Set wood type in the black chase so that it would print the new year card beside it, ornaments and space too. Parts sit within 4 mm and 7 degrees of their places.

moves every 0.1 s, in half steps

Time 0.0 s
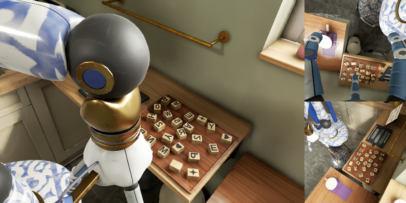C540 R491583289500600500450500586142t500418647i571541647m429541647e411519302

hold
R500494500
R500480500e500482500
R500464500e500464500
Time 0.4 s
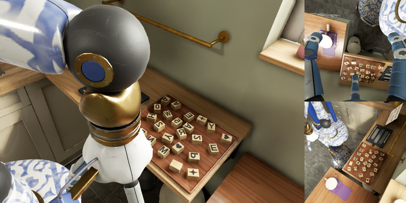C540 R491581289500600500450500586142t500418647i571541647m429541647e411519302

R500452500e500454500
R500450500e500456500
R500454500e500456500
R500468500e500458500
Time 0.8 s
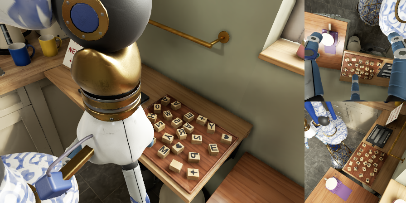C540 R491571289500600500450500586142t500418647i571541647m429541647e411509302

Re500474500
R500498500
hold
hold
hold
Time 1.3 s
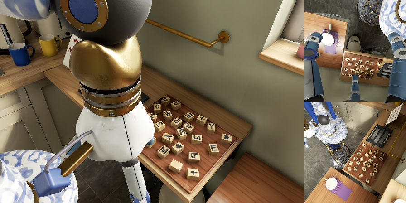C540 R491570289500600500450500586142t500418647i571541647m429541647e411506302

B501500501
B507499509
B516497523
B527494539
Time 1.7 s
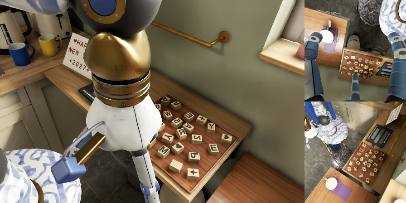C540 R495570294500600500446500584142t500418647i571541647m429541647e413506303

B536493550
B541493557
B542493559
B539493556
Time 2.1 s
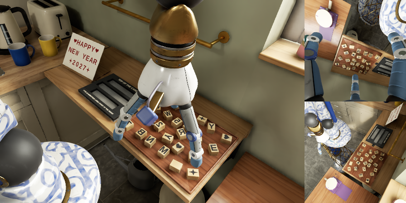C540 R510570315500600500433500574142t500418647i571541647m429541647e427506310

B534494548
B525496535
B514497520
hold
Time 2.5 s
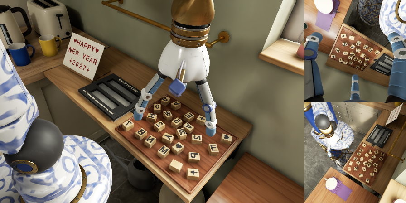C540 R516570328500600499427500568142t500418647i571541647m429541647e435506316

hold
hold
hold
hold
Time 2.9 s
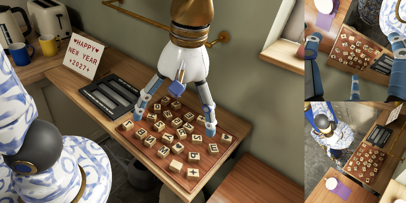C540 R516570327500600500427500568142t500418647i571541647m429541647e435506316

hold
hold
hold
R502502507498498499500t500505500i495497500m505497500
R504508517498496496500t500511500i491495500m509495500
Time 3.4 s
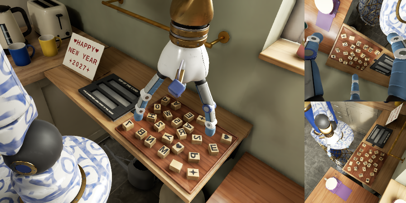C540 R516570328501600499426501567140t500421647i568539647m433539647e435506316

R508520539498492493500t500511500i490494500m510494500
R513530564496488489500t500508500i495497500m505497500
R518542585492484485500t500504502i492495502m508495502
R519552597490482484500t500496500i499500500m501500500
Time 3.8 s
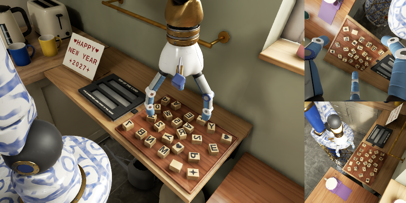C540 R519577342509599495421510560119t500431648i558533648m442533648e437506317

R521560601492480482500t500499499i499499499m501499499
R519562602492480482500t500502499
R519560602490480484500t500506500i495497500m505497500
R518560601489482482500t500517501i480489501m520489501
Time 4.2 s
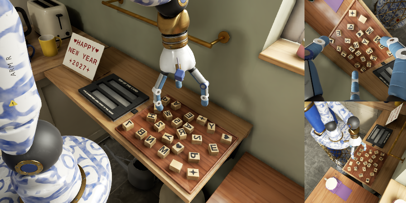C540 R524590363522597489415524547113t500434647i555532647m445532647e448506321

R517554590490484484500t500501500i501501500m499501500
R513546576493484486500t500496499
R509534550497490492500
R505524528498494496500
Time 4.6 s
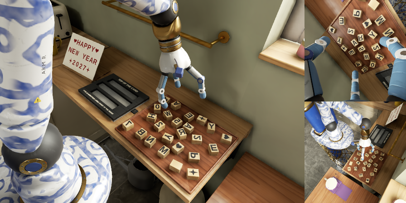C540 R527599376530594486414533538116t500433647i557533647m443533647e460508327

R502512510
hold
hold
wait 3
Rt500507500i496498500m504498500
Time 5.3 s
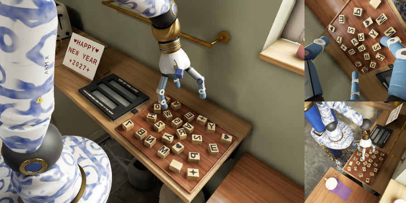C540 R527600377531594486414534537117t500433647i558533647m442533647e461509328

R501498496500502500500t500512500i491495500m509495500
R502498491500504500500t500512500i490494500m510494500
R503500484500508500500i490494500m510494500
R504500480500508500500t500504500i490494500m510494500
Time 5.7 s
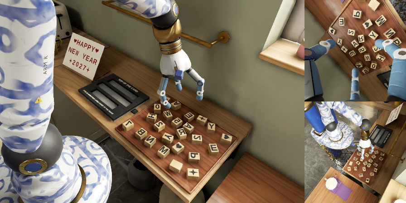C540 R528600375530594485415534541091t500446647i546527647m454527647e461508327

R504500477500510500500t500503500i490494500m510494500
R504500477500510500500t500505500i490494500m510494500
R504500477500510500500t500507500i490494500m510494500
R504504477500510500500t500509500i489494500m511494500
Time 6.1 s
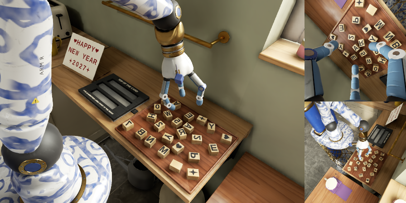C540 R529600370529594484418534547069t500453647i534520647m466520647e459508326

R504512477500510500500t500512500i495497500m505497500
R504524477500510500500t500512500i495497500m505497500
R504536477500510500500t500501500i498499499m502499499
R504550477500510500500t500506498i488493496m512493496
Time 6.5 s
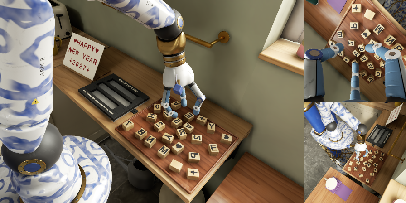C540 R530606365528594482422534553053t500462647i528516646m472516646e460508326

R504558477500510500500t500503500i499499500m501499500
R504562477500510500500t500504500
R504564477500510500500t500501500i500500501m500500501
R503564479500510500500t500502500i502501500m498501500
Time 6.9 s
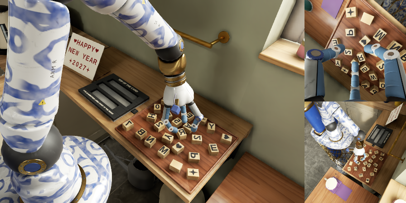C540 R531619360527594479426534558046t500467646i526515646m474515646e467510328

R503562479500510500500
R502554480500510500500
R502546483500508500500e532514506
R502534489
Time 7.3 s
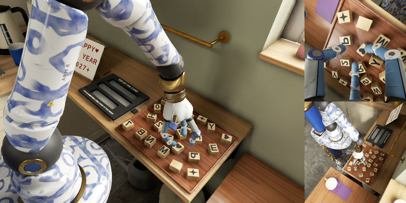C540 R531630356525594478430534563048t500468646i528516646m472516646e474513330

R501522493
R500510497
hold
hold
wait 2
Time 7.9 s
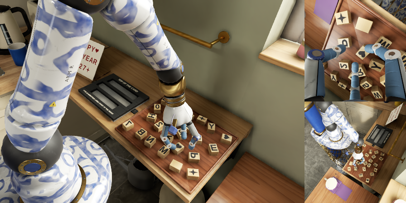C540 R531632356525594478430534563048t500468646i528516646m472516646e476514331

R500506500
R500514500500496500500
R500520500
R500522500
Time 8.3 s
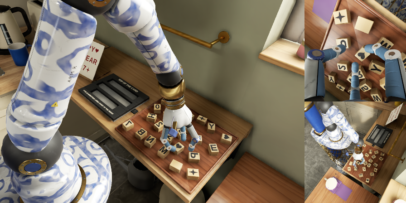C540 R531635356526594478429534561048t500468646i528516646m472516646e477515332

R499516502
R500508500t500502500i498499500m502499500
Rt500508500i493496500m507496500
R499500502t500511500i490495500m510495500
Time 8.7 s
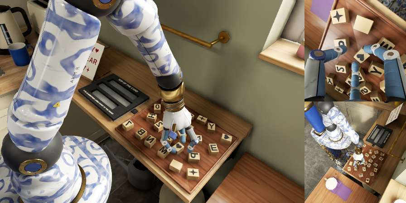C540 R531637356526594478429534561039t500473646i524514646m476514646e478516333

R497500503t500501500i498499500m502499500
Rt500504499i494497498m506497498
R497500500t500505498i492496497m507496497
hold
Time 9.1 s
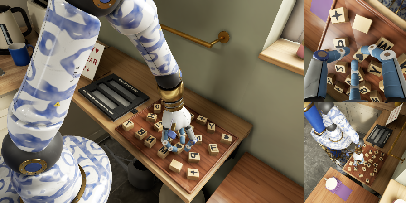C540 R531637356526594478429534561028t500480645i521510646m479510646e478516333

R499496502
R499492502
R500482500
R501472498
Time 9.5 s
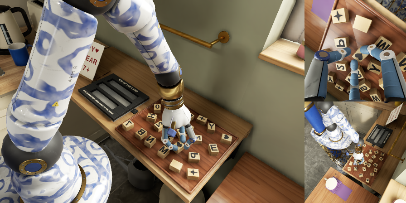C540 R531634356526594478429534561027t500481644i520509646m479509646e477515332

R500466500
R500468500
R500480500
hold
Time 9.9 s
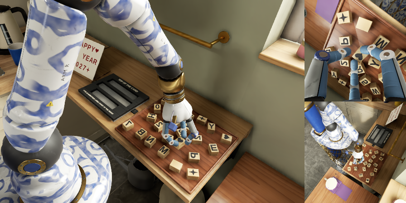C540 R531629356526594478429534561027t500481644i520509646m479509646e473513330

hold
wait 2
R496496507
R489492519
R472486544498498499500
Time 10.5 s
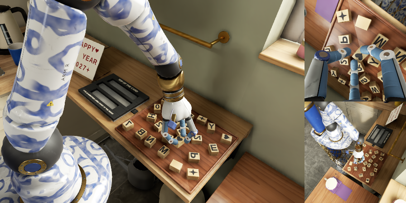C540 R530628358526594478429534561027t500481644i520509646m479509646e473513330

R455484570
R439486590500498500500
R430490604500496500500
R429494608
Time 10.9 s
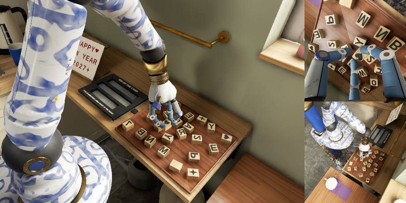C540 R518626376527594478428535560027t500481644i520509646m479509646e471513336

R426498611500498503500
R428500612500498503500
R428502610502496501500
R428504610
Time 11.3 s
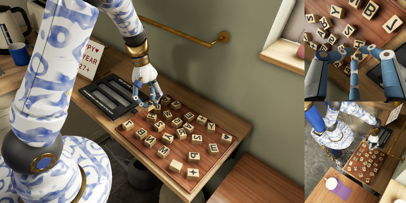C540 R503625399527594478426535558027t500481644i520509646m479509646e472518349

R429504608500496500500e506540569
R437508596
R447510581
R464508553502498501500
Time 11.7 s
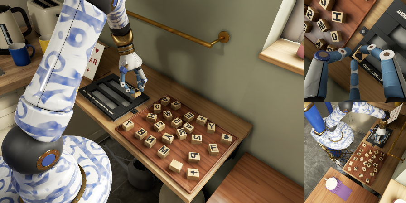C540 R490627419528594478426535557027t500481644i520509646m479509646e472527363

R481504528
R495502509
hold
hold
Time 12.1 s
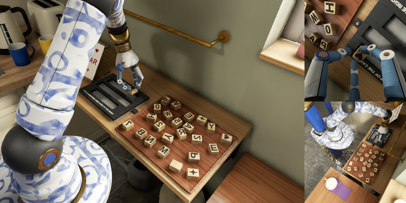C540 R488628423527594479425535556027t500481644i520509646m479509646e471529366

hold
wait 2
R500502500
R503504500
R504508501
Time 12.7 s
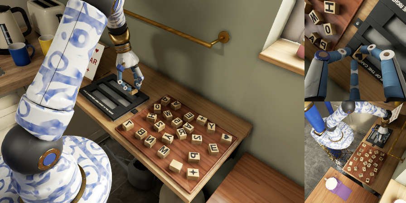C540 R488628423527594479425534556027t500481644i520509646m479509646e472529366

R507508501
R506510500
R503510500
R500512500
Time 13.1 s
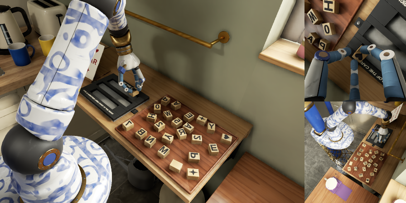C540 R489630423527594479425534556027t500481644i520509646m479509646e472530367

R500512500
R500510500
R500510500
R500510500
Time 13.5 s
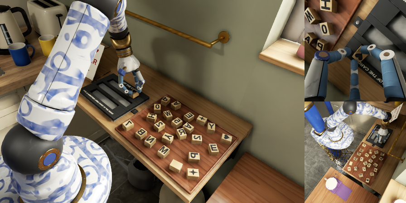C540 R489633423527594479425535556027t500481644i520509646m479509646e473531368

R500512500
R500512500
R501512498
R503510497
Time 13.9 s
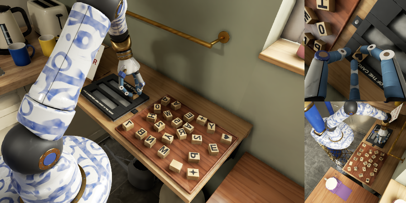C540 R489635423527594479425535556027t500481644i520509646m479509646e473532369

R503510497
R503510497
Rm507499498
R500498500
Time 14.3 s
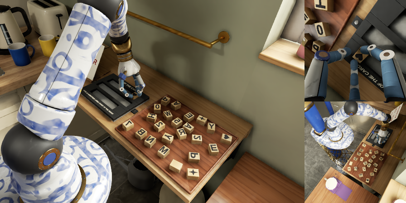C540 R489637423527594479425534556027t500481644i520510646m479509646e473532369

R500498500
hold
hold
hold
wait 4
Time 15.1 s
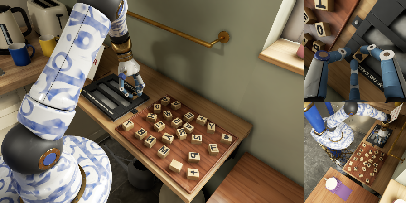C540 R489637423527594479425535556027t500481644i520509646m479509646e473532369

hold
hold
R503498497t500499500i495499498m506500498
R504496495t500495501i499502499m502502499
Rt500491502i504504501m497505501
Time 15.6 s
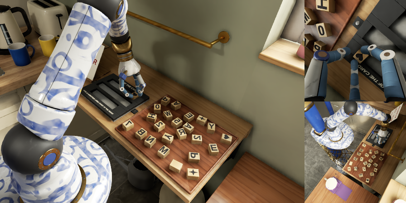C540 R490636423527594479425534556029t500478645i521511646m479510646e473532369

R501496498t500491502i505505501m495505501
R500490500m495504501
R500484500
R500476497t500496500i503502500m497502500
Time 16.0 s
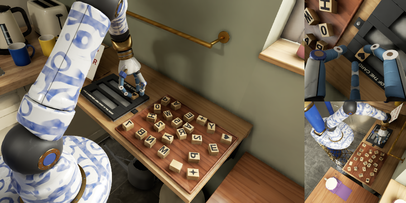C540 R490634423527594479425534556042t500471647i525515647m475514647e473531368

R502472494503504500500
R510470482504520501500i502501500
R520472462505538504500
R534480440506564505500
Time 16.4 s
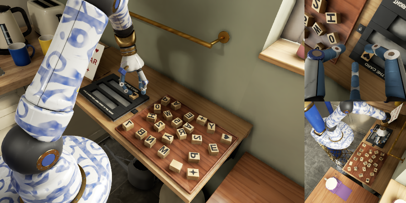C540 R492628417522595478437531571048t500468646i527516647m473516647e473527363

R544492419506586505500
R549502410502598504500
R548508409496600505500
R544514419492592503500
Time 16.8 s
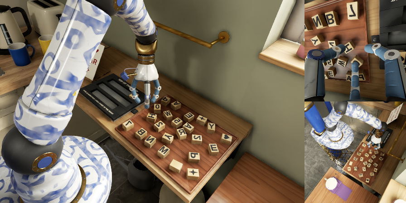C540 R501629398501596471496529596048t500468646i527516647m472516647e477523354

R537518434490576502500
R524516457492550501500
R513512476494526500500
R505506491497510500500
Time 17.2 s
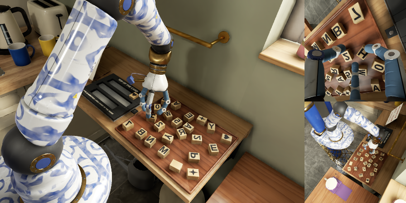C540 R505632390490594468526534590048t500468646i527516647m472516647e481524353

hold
hold
hold
R499506502500498500500
R497514503500496500500
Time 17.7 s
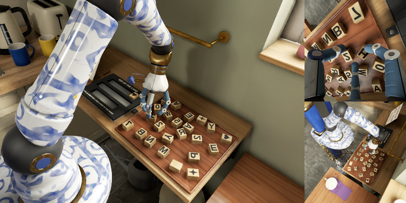C540 R505632390490594468526534590048t500468646i527516647m472516647e481525353

R499520502
R500522503
R500516500
R500508500t500502500i498499500m502499500
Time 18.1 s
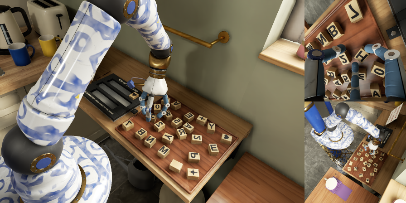C540 R505636391491594467525534591048t500468646i527516647m472516647e482527355

Rt500508500i493496500m507496500
R502500501t500512500i490494500m510494500
R500500503t500502499i497498499m503498499
R500500503t500505498i492495497m508496497
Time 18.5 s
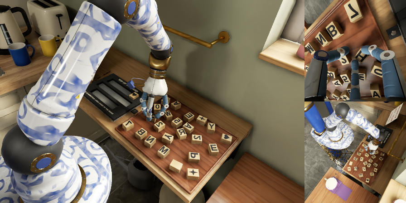C540 R505637391491594467525534591031t500477646i521511647m479511647e482527355

R500500503t500505498i492496497m508496497
R500498503
R502496501
R500492500
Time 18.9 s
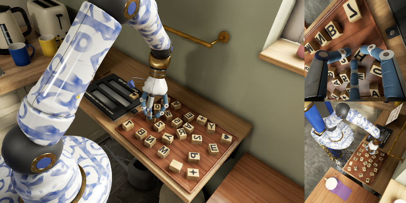C540 R506637391491594468525534591026t500482644i520509646m479509646e482527355

R500482500
R500472500
R500466500
R500468500
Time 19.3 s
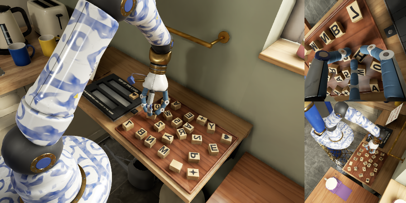C540 R506632392491594468525534591026t500482644i520509646m479509646e481525353

R501480498
R501492498
hold
hold
hold
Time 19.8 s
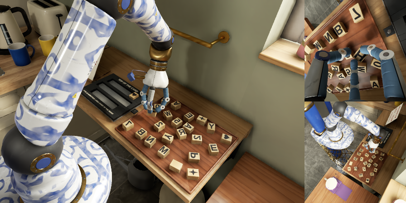C540 R506629391491594468525534591026t500482644i520509646m479509646e480524352

R495496506501494498500
R490492515501486498500
R477488536503468500500
R465486555507450501500
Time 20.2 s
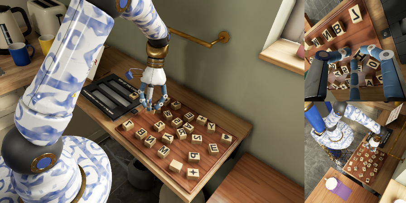C540 R504628395495595468515533593026t500482644i520509646m479509646e478524353

R451486574508432499500
R443490583506422500500
R441498592501418498500
R444506592498420496500
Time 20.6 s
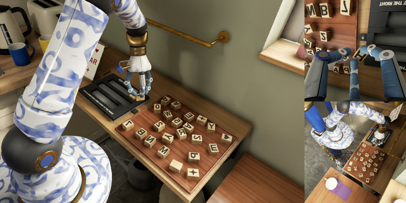C540 R493626412511595472465530589026t500482644i520509646m479509646e474525360

R447514581497430495500e486530549
R455518570495440496500
R470516546497460497500
R485512524498478499500
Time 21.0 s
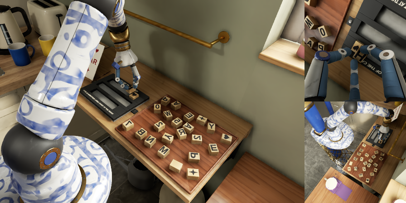C540 R485629427525594476432534565026t500482644i520509646m479509646e471532370

R493506508
hold
hold
hold
hold
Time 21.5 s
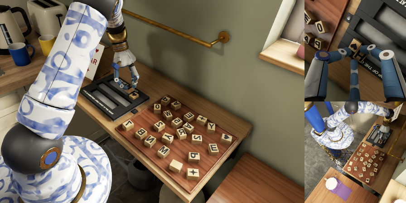C540 R484630428526594477430534563026t500482644i520509646m479509646e471532371

hold
R500500500
R500502500
R500506500
R500508500
R500510500
